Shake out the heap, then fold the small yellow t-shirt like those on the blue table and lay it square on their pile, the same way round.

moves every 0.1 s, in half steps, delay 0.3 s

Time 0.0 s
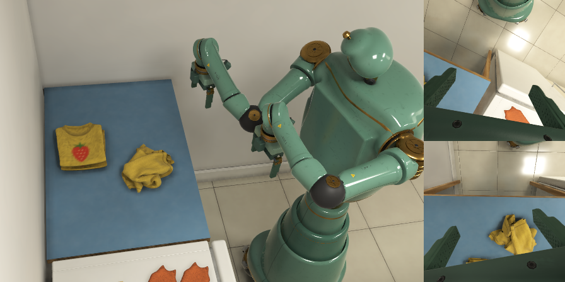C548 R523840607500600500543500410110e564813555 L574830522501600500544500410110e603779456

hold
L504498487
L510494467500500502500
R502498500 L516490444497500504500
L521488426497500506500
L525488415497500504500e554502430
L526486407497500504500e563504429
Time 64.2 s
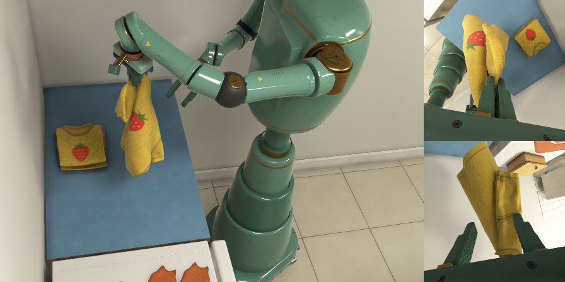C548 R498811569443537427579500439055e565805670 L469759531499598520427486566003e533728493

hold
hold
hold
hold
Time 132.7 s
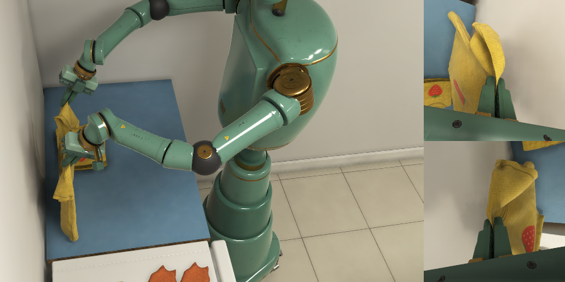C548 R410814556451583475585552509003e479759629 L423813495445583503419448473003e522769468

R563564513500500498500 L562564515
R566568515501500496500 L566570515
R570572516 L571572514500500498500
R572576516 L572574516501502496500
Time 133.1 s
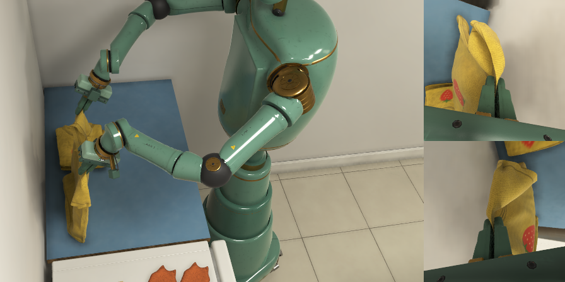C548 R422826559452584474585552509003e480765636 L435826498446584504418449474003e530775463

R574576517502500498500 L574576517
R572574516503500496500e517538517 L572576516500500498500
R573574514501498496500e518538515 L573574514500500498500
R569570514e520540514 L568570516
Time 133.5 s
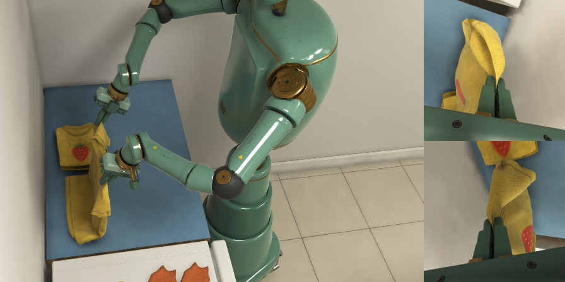C548 R437842562453585474586550509003e483774642 L450842501448585504417451474003e539782459

R566566515500500498500 L567566513500502498500
R562562515500500498500 L563562513501500496500
R560560514500500498500 L562560515
R561556512501500496500 L560558514500500498500
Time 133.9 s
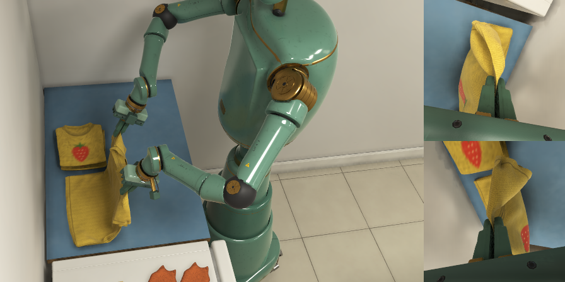C548 R451857565455586474587548510003e487782645 L464857504449586504416452474003e547789458

R561556512 L561556512500502498500
R561556512 L559554512e528516501
R559554512500498498500 L559554512500500498500
R557552512 L557552512500500498500
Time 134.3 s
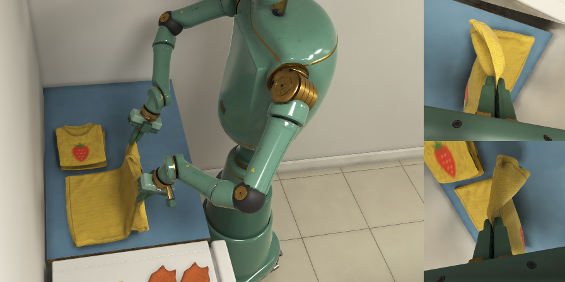C548 R464869568457587475588546510003e493791646 L477869506451587505415454474003e554794459

R555550513500500498500 L557550514
R553548513500500498500e522526500 L555548511500502498500
R551544511500500498500 L551546511501500496500
R547540508500500498500 L547542510
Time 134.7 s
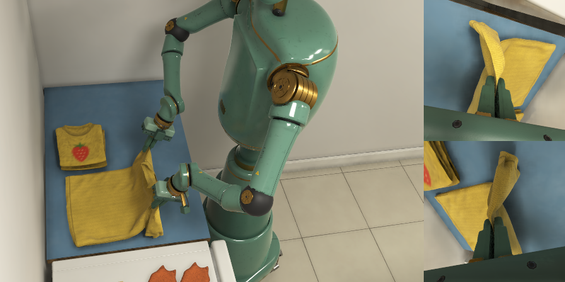C548 R476881570459587475589545511003e499798647 L489881509452588505415455474003e560798460

R545538510501500496500 L543538509500500498500
R541536509 L543536509500502498500
R539534509 L541534509
R537534508 L537532508
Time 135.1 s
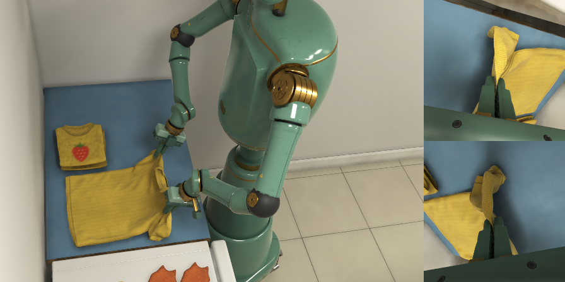C548 R486890572460588475589543511003e504803647 L499890511454588506414457474003e566802462

R535530508500500498500 L535530508500500498500
R530524505 L530524505
R521518506 L522518504
L512510502500500498500
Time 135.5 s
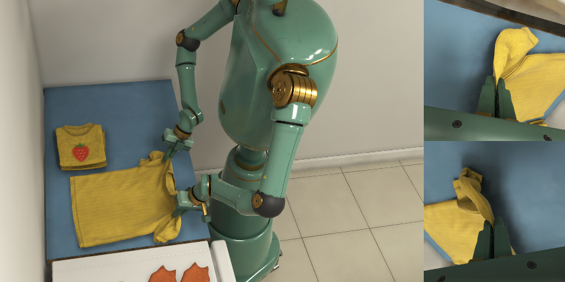C548 R494897574461589475590543511003e509807647 L507897513455589506413458474003e570805464

R504502501
hold
hold
hold
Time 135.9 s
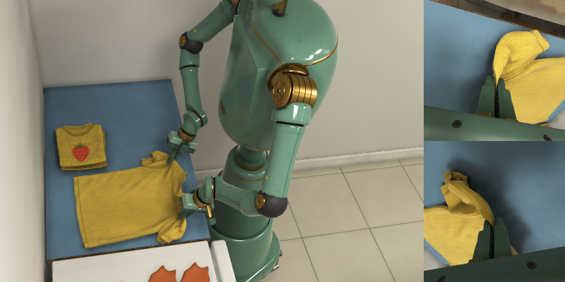C548 R497899575461589475590542511003e511809646 L510900513456589506413459474003e571806465

hold
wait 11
R506506501499500504500 L504506501499500506500
R510514502498500510500 L510514502498498512500
R515518505498502512500 L515518505498498514500
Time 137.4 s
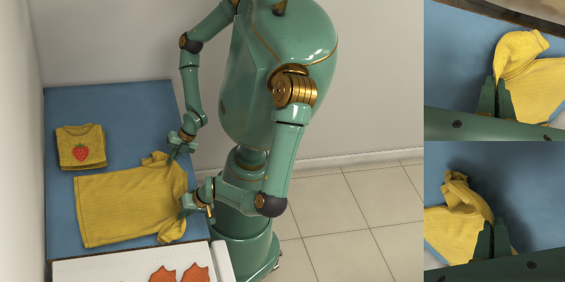C548 R497899575461589475590542511003e511809646 L510900513456589506413459474003e571806465

R517520505498502512500 L519520505498498514500
R515520505498502512500 L515518505498498514500
R510514502498502512500 L512516502498498512500
R506506501e509506493
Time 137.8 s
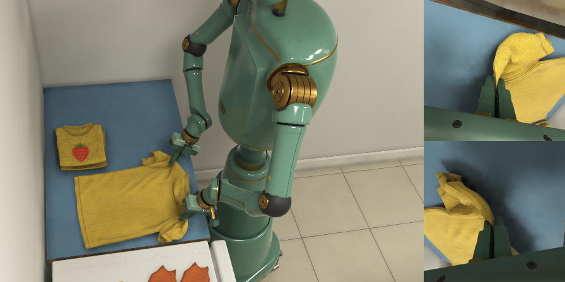C548 R499903575455586475587549510003e516812646 L513903514448585504417451474003e576809468

L502502500499500504500
hold
hold
R500500500
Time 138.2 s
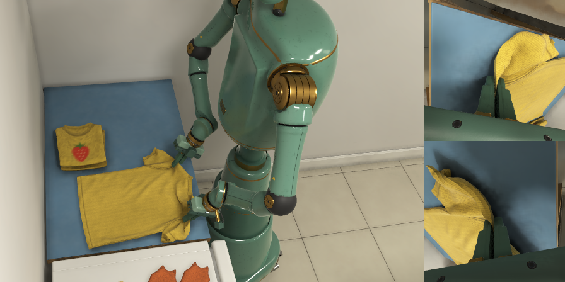C548 R501905576450583474584553509003e518814645 L514905514443582503420446474003e579811471

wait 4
R502500500500500500512 L502500500500500500512
R504500501500502502527 L504498501500500498527
R504498501 L506498501
R510502502
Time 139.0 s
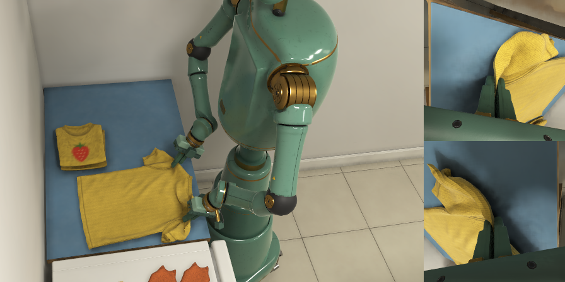C548 R501905576450583474584553509005e519814644 L514905514443582503420446474006e580811471

hold
R510502502498500498500 L513506504
R514500502499500496500 L519502505503500496500
R520498503501500494500 L525500506503500492500
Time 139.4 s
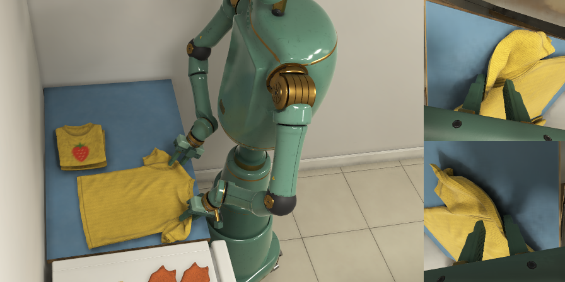C548 R501905576449582475583555508029e519814645 L513904514443582503420445474028e580811471

R525490506 L529492507501500492500
R527482507501498496500 L530484505501500494500
R523478506501498494500 L524478504501500496500
R517474505501500492500 L518472503501502494500
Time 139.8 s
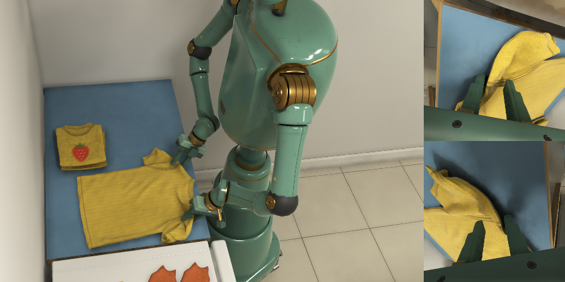C548 R504904576451583475585552508030e520814646 L518904515446584504419449473030e581810469

R510458502502498486500e475480518 L508458501502502486500
R504440501506496479500 L502440500504504478500
R496426499507494473500 L496426501507504473500e461456453
R494420499507494473509 L492420499507504473509e457454454
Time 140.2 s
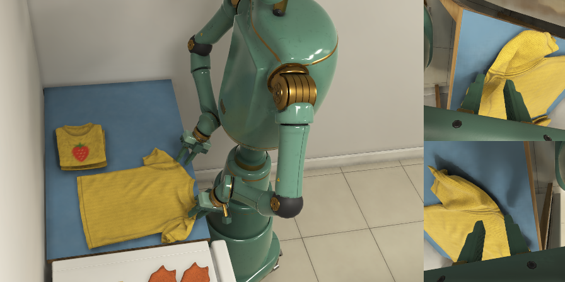C548 R509898577457587475588547510030e518812651 L522897515451587505415454473030e582806465

R488422500506498479500 L487424496502504478500
R482430501506500487509 L479430490499502484510
R473434502508500491500 L468434484498500488500
R463434504508502491509 L457434477498500489509
